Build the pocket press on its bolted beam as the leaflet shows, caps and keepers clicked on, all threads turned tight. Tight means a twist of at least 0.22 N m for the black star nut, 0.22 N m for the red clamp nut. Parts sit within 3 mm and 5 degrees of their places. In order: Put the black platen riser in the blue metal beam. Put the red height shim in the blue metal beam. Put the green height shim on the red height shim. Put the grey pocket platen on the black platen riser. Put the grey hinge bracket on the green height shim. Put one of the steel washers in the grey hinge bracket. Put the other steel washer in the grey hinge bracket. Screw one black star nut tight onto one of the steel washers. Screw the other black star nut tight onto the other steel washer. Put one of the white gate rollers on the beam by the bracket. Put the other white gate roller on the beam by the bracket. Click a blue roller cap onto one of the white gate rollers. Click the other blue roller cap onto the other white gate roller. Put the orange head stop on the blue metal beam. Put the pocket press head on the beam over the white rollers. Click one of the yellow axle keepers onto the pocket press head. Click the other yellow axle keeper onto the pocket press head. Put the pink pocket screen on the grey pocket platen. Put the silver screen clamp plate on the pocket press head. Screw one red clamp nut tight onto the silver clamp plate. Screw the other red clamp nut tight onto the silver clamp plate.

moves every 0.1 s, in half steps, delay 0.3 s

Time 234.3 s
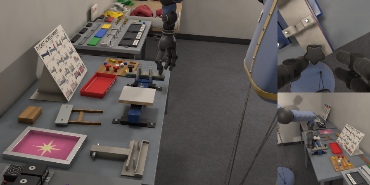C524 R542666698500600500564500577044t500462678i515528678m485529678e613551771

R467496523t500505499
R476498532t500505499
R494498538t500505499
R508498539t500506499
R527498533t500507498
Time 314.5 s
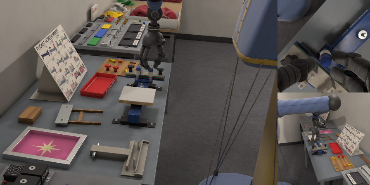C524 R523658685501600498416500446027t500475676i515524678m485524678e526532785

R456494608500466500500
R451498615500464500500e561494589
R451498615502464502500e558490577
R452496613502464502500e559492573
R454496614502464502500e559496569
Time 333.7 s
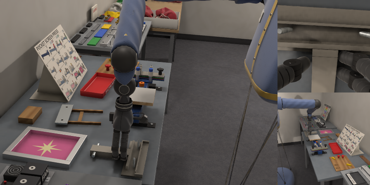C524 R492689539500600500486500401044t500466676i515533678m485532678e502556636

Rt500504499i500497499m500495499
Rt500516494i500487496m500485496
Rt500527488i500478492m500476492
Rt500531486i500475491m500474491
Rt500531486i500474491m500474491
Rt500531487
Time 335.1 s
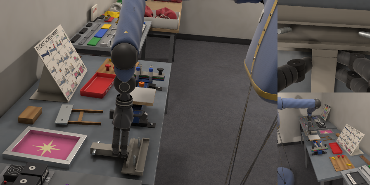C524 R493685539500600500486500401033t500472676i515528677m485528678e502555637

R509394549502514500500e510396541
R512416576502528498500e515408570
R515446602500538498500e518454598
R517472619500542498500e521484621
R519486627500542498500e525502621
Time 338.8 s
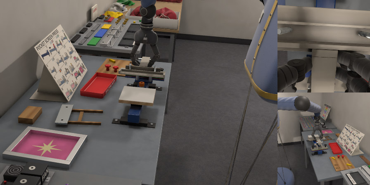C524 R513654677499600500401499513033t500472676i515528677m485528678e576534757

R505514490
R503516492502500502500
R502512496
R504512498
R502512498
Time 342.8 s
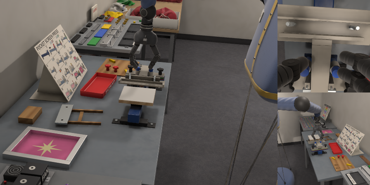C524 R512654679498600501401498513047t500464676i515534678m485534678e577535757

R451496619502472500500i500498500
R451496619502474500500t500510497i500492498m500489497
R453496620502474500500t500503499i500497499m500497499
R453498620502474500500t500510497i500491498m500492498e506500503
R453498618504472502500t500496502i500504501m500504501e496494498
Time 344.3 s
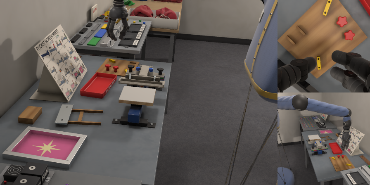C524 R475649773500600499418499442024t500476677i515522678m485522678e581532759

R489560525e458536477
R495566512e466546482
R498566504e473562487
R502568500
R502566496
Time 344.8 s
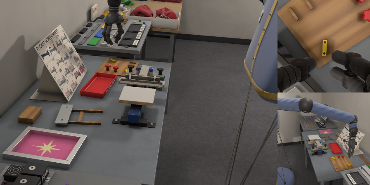C524 R469662787501600499425500434024t500476677i515522678m485522678e568538752

R502554496
R500536496
R502518496
hold
R504496498
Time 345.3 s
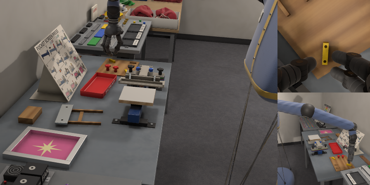C524 R468679788501600500425500434024t500476677i515522678m485522678e564549751

hold
hold
hold
R501506494500498500500
R501516492
R503524492
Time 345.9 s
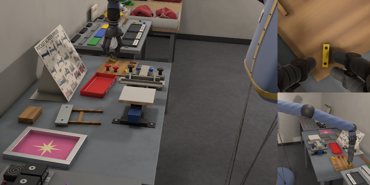C524 R468681788500600500425500434024t500476677i515522678m485522678e564551751

R503526494
R502520496
R502514496
hold
hold
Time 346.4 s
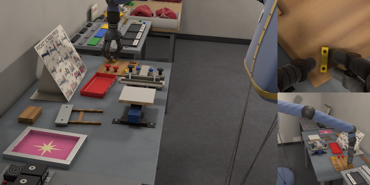C524 R468686787500600500425500434024t500476677i515522678m485522678e563554750

hold
Rt500504500i500497500m500495500
Rt500505500i500496500
Rt500505500i500496500m500494500
Rt500505500i500496500m500494500
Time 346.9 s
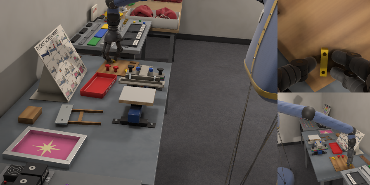C524 R468688787500600500425500434024t500476677i515522678m485522678e562555749

Rt500505500i500496500m500494500
Rt500505500i500496500m500494499
Rt500500499i500496500m500499499
Rt500503499i500499500m500497499
Rt500507497i500497498m500495498
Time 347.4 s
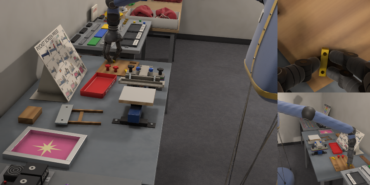C524 R468688787500600500425500434010t500483677i515517678m485515679e562555749

Rt500511496i500495497m500492497
Ri500494497m500492497
Rm500491497
hold
Ri500494498
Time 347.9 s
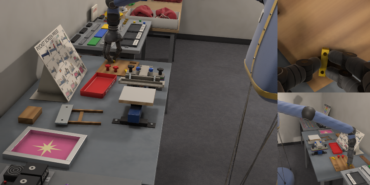C524 R468688787500600500425500434008t500485676i515516678m485514678e562555749

Rm500492497
R502494496
R504482496
R507466491500502500500
R518454468500508500500
R530450441500516500500
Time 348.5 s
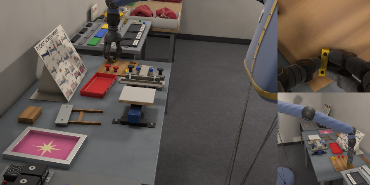C524 R468688787500600500425500434007t500485676i515516677m485513678e562555749

R543452414500524500500
R554454395498530500500
R556456387498532500500
R557458385498532498500e544482521
R557460385498532498500e533478514
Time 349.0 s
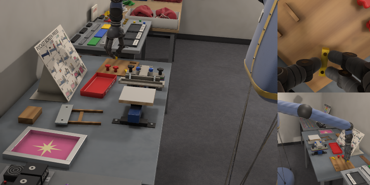C524 R473678776500600501418500442007t500485676i515516677m485513678e574549757

R555458383498532498500
R559458384498532498500
R559458384496532498500
R559460386496532498500e515494506
R557460385498532498500e508492503
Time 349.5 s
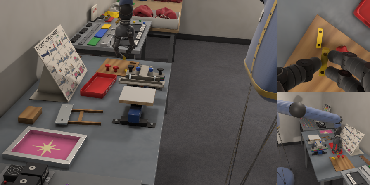C524 R487668747499600502405500468007t500485676i515516677m485513678e589544764

R554460387498532498500e498492498
R552462391498532498500e494494497
R546466404498526498500e488476495
R538476424498520498500e488472495
R525494450498514498500
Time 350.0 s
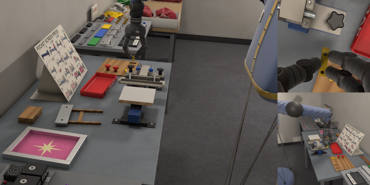C524 R502657718499600502400499496007t500485676i515516677m485513678e593542765

R513510473498508498500
R505510488
hold
hold
hold
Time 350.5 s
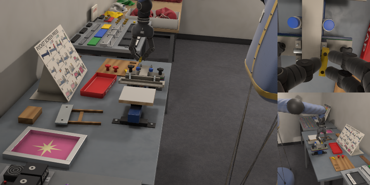C524 R510654702500600502401500513007t500485676i515516677m485513678e591538764

R502508498498492500500
R502518498498484498500
R502520500498488498500
R500514498500494500500
R502512498
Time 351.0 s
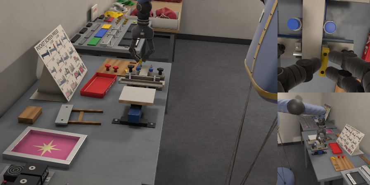C524 R510656701501600500400501509007t500485676i515516677m485513678e590539764

R502508496
R502504496
hold
hold
hold
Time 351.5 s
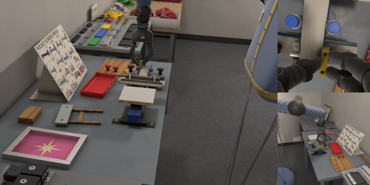C524 R510660701501600500400501505007t500485676i515516677m485513678e589541764

R502496498t500505498i500497499m500496498
Rt500499500i500499500m500499500
Rt500498500i500502500m500501500
Rt500497500i500503500m500503500
Ri500503500m500503500
Rt500498500
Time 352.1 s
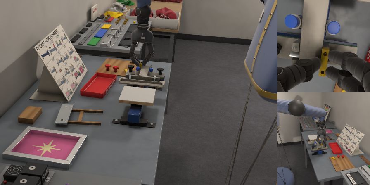C524 R510660701501600500400501505009t500484677i515516678m485514679e589541764

Rt500498500m500503500
Ri500499500
R502494498i500499500
R502488498
R502482496500506500500
R502478496502514502500
R502480496502514502500
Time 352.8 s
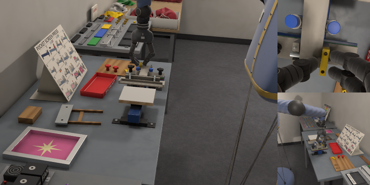C524 R510660701501600500400501505016t500480677i515519678m485519678e590541764

hold
hold
hold
Rt500505500i500496500m500494499
hold
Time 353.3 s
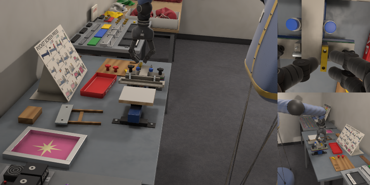C524 R510656701500600501401500513016t500480677i515519678m485519678e591540764

Rt500505500m500494500
Rt500505500i500496500m500496500
Rt500505500i500496500m500496500
Rt500505500i500496500m500495500
Rt500505500i500496500m500495500
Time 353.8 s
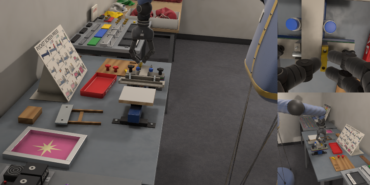C524 R510657701500600501401500512007t500485677i515515678m485513678e591540764

Rt500503500i500496500
Ri500496500
R502500496t500503498i500498499m500497499
R502504498t500512494i500492496m500491496
R502506498t500521489i500486493m500483492e500498500
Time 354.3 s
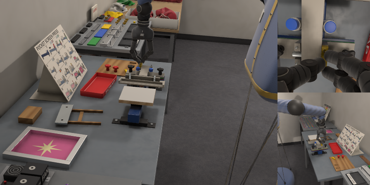C524 R510657701500600501401500512000t500492677i515509678m485507678e591540764

R500508498500502500500t500523488i500484492m500482491
R500510496t500515492i500489495m500487494
R502516496t500513493i500491496m500489495
R502522498i500490496m500488495
R502528498t500514493
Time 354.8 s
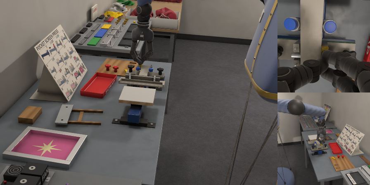C524 R510658701500600501401500513000t500496674i515505676m485504677e590539764

R502532498t500515492i500489495m500487494
R502536498
Rt500516492i500488495m500486494
R504528498t500517492i500488495
R504518496t500518491m500485494
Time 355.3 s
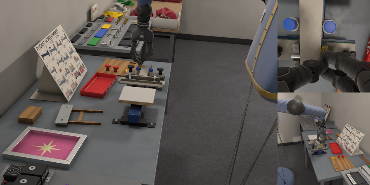C524 R510659701500600501401500513000t500496674i515505676m485504676e590540764

R504506496i500487494
R504496496t500519490m500484493
R504492496t500520489i500486493
R504490496m500483492
Rt500517490i500488494m500486493
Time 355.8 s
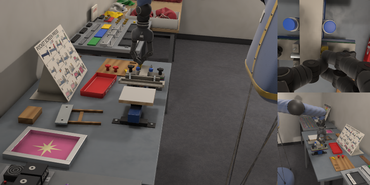C524 R510658701501600501401501513000t500496674i515505676m485504676e590540764

R502492496t500504496i500498498m500497497
Rt500489501i500510501m500510500
Rt500484502i500514502m500514501
Rt500485503m500513502
hold
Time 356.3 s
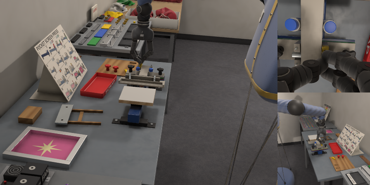C524 R510657701500600501401500513000t500495674i515506676m485505676e590540764

hold
hold
R502500498
R502508498
R502514498
R500516496
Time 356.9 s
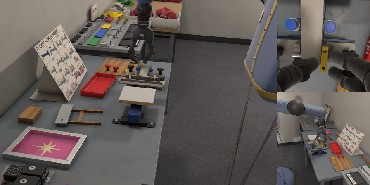C524 R510657701500600501401500513017t500480676i515519678m485518678e590540764

R500510496
hold
R502498498
hold
hold
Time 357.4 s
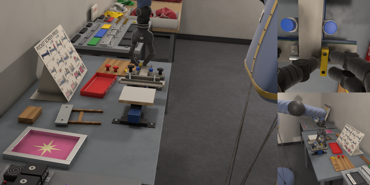C524 R510661701501600501401501513017t500480676i515519678m485519678e589541764

Rt500504500i500496500m500496500
hold
Rt500505500i500496500m500495500
Rt500504500i500499500m500495500
Rt500499500m500499500
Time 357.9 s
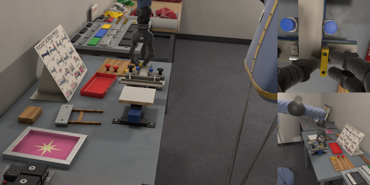C524 R510661701500600501401500513014t500481676i515518678m485517678e590541764

Rt500504499i500497499m500497499
Rt500508497i500493498m500494497
Rt500511495i500491497m500491496
R502496498
R502494498t500511496i500491497m500491497
R502492498
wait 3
R502496498
Rt500508496i500493497m500493497
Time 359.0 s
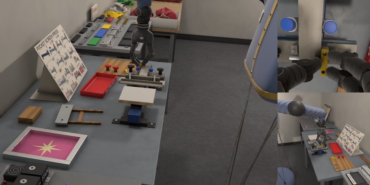C524 R510661701500600500401500513007t500485676i515515678m485515678e590541764

Rt500503499i500498499m500498499
Rt500499500i500501500m500501500
Rt500498500i500502500m500502500
Rt500497500i500503500m500503500
Rt500497500i500503500m500503500
R502498496t500497500i500502500
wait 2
Rt500499500
hold
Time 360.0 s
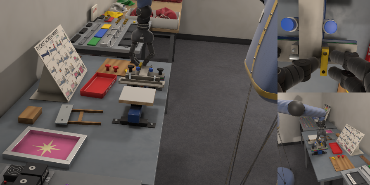C524 R510661701500600501401500513016t500481677i515519678m485519678e590541764

hold
R500482500t500496500i500503500m500503500e500490498
R498468504500496500500
R495464510500478500500
R494472515500458500500t500499500
R492482519502442500500
R492490521502434500500e506494503
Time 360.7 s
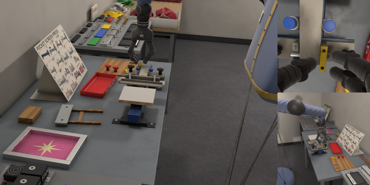C524 R510657702500600500401500510023t500476677i515522678m485521679e590539764

R489494523502432500500e506494503
R487496525500432500500e504496500
R489498527500432500500e508500503
R489496527502432500500e510498505
R489496525502432500500e504500502
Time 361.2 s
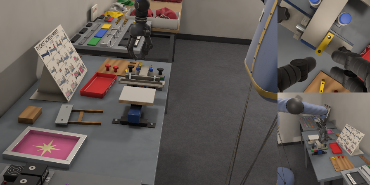C524 R507654708500600501410500457024t500476677i515522678m485522679e592537765

R489498525502432500500e502498500
R489496525500434500500e504496500
R489496525500432500500
R487494527502432502500
R489498527502432502500
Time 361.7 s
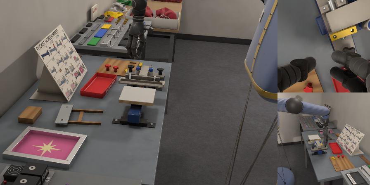C524 R503655716500600501451501413024t500476677i515522678m485522679e593536765

R489498525502432500500e498498500
R489496527502432500500e496490498
R489496525502432500500
R489496525500432500500
R489498525500432500500
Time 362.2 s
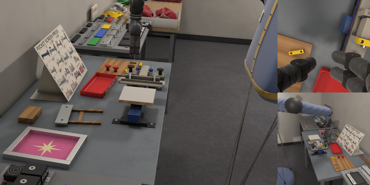C524 R500654723499600500511500401024t500476677i515522678m485522679e594536765

R489500525502432500500
R490500521502432500500e494492497
R490500519502432500500
R492502519500432500500
R492504519500432500500
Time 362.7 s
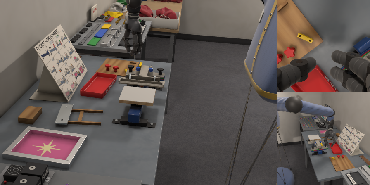C524 R497655730500600500567500426024t500476677i515522678m485522679e594535765

R494506519502432502500e494496497
R494506517502432502500
R494506515500432500500
R494510515500434500500
R492520517502448500500
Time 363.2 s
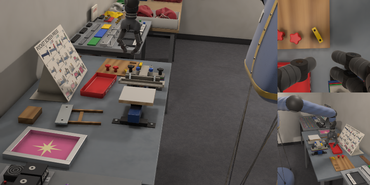C524 R494657736500600500598500479024t500476677i515522678m485522679e592533764

R489530523502464500500
R490544521500482500500e486534499
R492556517
R499566512
R498564504502500502500
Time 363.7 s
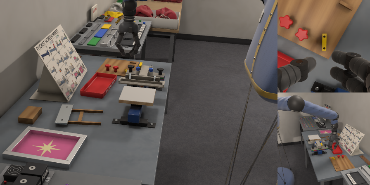C524 R491663741501600500597499525024t500476677i515522678m485522679e589533763

R500552500
R502536496
R502518496e496522500
hold
hold
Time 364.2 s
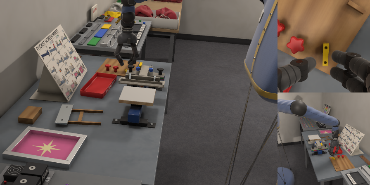C524 R490679744501600500597500526024t500476677i515522678m485522679e585541762

R502496498
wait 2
R504504498500498500500
R506514499
R506524499500498500500
R506528499500498500500
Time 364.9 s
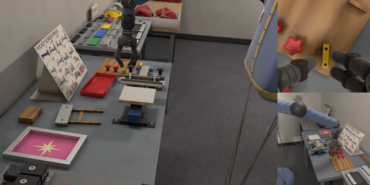C524 R490681744500600500597500526024t500476677i515522678m485522679e585544762

R504524498
R502514498
R500504498
hold
hold
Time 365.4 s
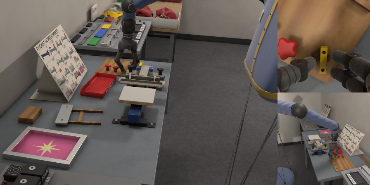C524 R492687744501600500596499527024t500476677i515522678m485522679e584546762

Rt500505500i500495500m500495500
Rm500494500
Rt500505500i500495500m500494500
Rt500505500i500494500m500494500
Rt500505500i500495500m500494500
Rt500505500i500494500m500494500
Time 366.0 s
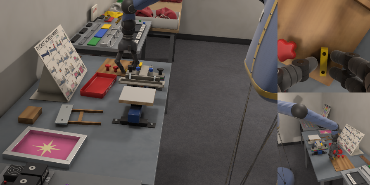C524 R491688744500600500596500527017t500479677i515519678m485519679e584547762

Rt500502499i500498499m500497499
Rt500506497i500496498m500495497
Rt500509496i500493497m500493496
Rt500511496i500493497m500492497
Ri500492497m500492497
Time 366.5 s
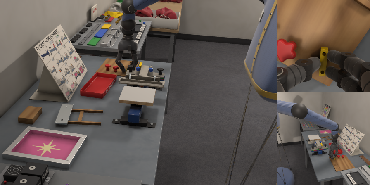C524 R491688744500600500596500527009t500483678i515514679m485514679e584547762

Rt500510496
hold
hold
R502482498
R502466498
R502444498
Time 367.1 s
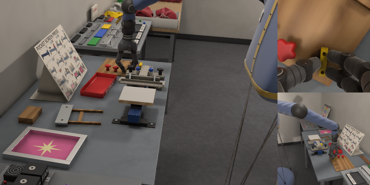C524 R491688744500600500596500527007t500484677i515514678m485513678e584547762

R504424496
R507404491e519464506
R512390483e521462506
R526394461500508500500e531466509
R545410440500516498500
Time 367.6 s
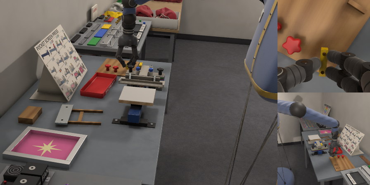C524 R492678744500600500596500527007t500484677i515514678m485513678e588543763

R561442418500522498500
R566464407500526498500
R571484401500528498500
R573490399498526498500
R571492401498524498500e508502503
